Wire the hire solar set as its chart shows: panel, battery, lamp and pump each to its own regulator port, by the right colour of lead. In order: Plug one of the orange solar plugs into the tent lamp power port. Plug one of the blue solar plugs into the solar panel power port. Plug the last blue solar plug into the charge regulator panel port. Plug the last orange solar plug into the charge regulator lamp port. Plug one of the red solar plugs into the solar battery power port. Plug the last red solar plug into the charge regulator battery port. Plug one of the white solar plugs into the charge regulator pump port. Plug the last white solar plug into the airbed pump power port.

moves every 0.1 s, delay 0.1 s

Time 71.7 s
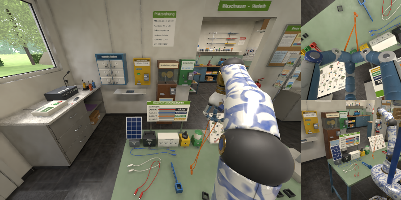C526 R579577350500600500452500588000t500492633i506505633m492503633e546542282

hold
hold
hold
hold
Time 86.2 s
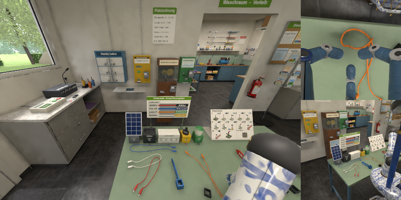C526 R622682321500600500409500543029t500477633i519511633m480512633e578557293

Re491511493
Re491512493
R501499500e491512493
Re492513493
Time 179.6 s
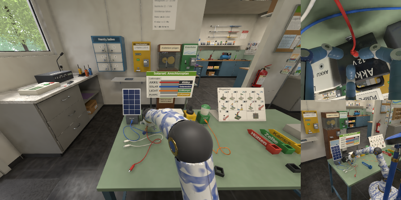C526 R500625405499576565438448559030t500477633i520512633m480511633e523548293

R495488471491476485500
R493491467490473485500
R492495464490471486500
R491498463490470487500
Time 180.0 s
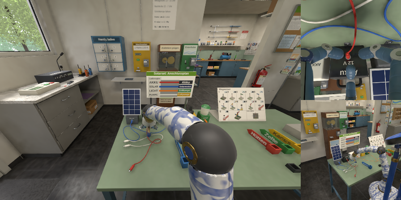C526 R497621392494584554412470537030t500477633i520512633m480511633e529544287

R489499462490470488500
R489500463491469489500
R490500463491468490500
R490501463491468492500
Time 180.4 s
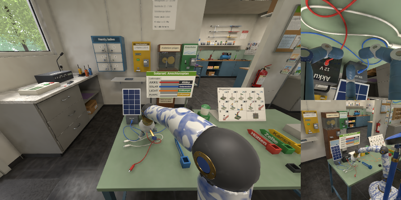C526 R493620375489591539401490496030t500477633i520512633m480511633e531542280

R489501463491468494500
R489501463491467495500
R489501463492467496500
R490503463493467498500
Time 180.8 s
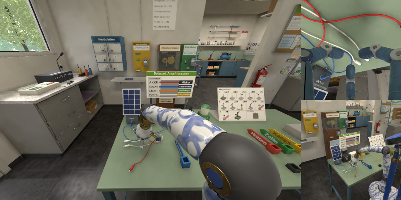C526 R488621359484596521413496450030t500477633i520512633m480511633e532540275

R490505463493466499500
R490509466494466500500
R491513469494467502500
R493516475495467503500
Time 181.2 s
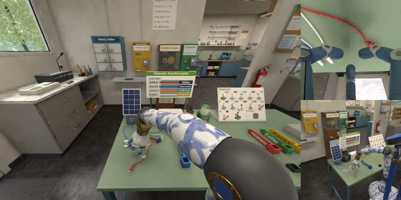C526 R483624343479598503448492415030t500477633i520512633m480511633e533540272

R495518481496468504500
R496517487497474504500
R498515491498482503500
R499512495499490502500
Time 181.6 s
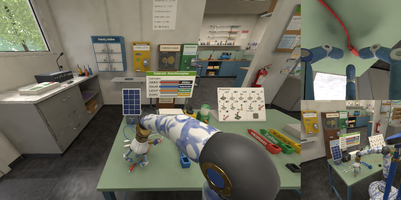C526 R481632335476596489488486402030t500477633i520512633m480511633e532540276

R499508497
hold
hold
hold
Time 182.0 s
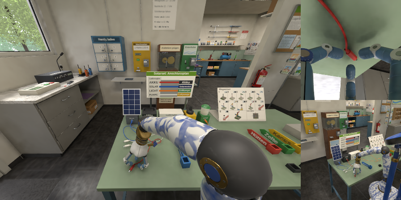C526 R480635333475596487494485401030t500477633i520512633m480511633e532541278

hold
R496502499
R492504498
R492507498
R493509498499500499500
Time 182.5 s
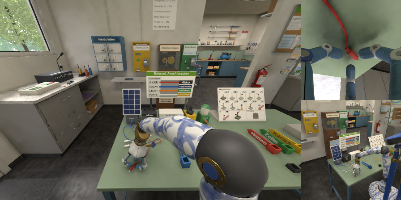C526 R478636333475596487494485401030t500477633i520512633m480511633e532541278

R496509499
R498508500500500500500t500502500i497499500m503499500
R500505500t500505500i496498500m505498500
R500502500i496497500
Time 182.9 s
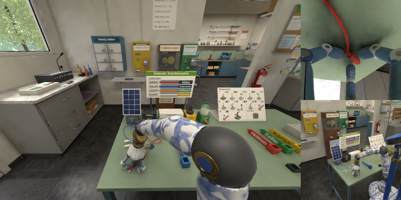C526 R476640333476596486494484401028t500478633i519511633m481511633e531542281

R500501500t500504500i496497500m505497500
R500501500t500504500i496497500m505497500
R500501500t500504500i495498500
Rt500504500i495498500m505497500
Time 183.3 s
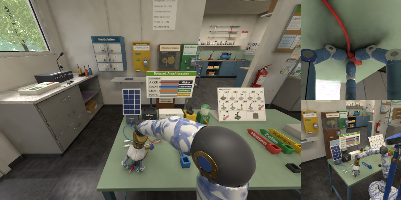C526 R476640333476596486494484401016t500484633i515508633m487508633e531542282

R500501500t500504500i500500499m500500499
R500502500t500505499
Rt500505499
Rt500501499i495497498m505498498
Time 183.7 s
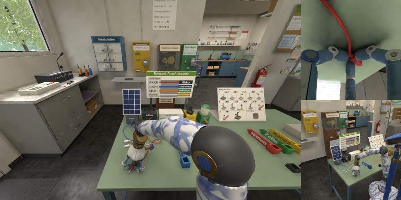C526 R476641333476596486494484401013t500488633i515509633m487507633e531542282

Rt500502497i492495496m509496496
Rt500504496i489493494m511494494
R500500500
R500495500
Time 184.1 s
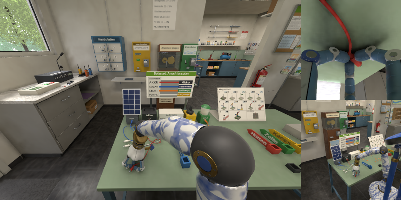C526 R476641333476596486494484401009t500489631i513508632m489502632e531542282

R500490500500501500500t500504498
R501482500500507499500i490493494m509500495
R502475502500515497500
R507471509500524495500t500504498m509500495
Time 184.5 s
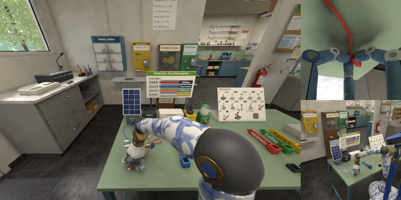C526 R477635333476596488486484402008t500490631i513509632m490501631e531541279

R513471517500530495500
R521478526500533495500
R526487532501534496500
R528496535501534497500
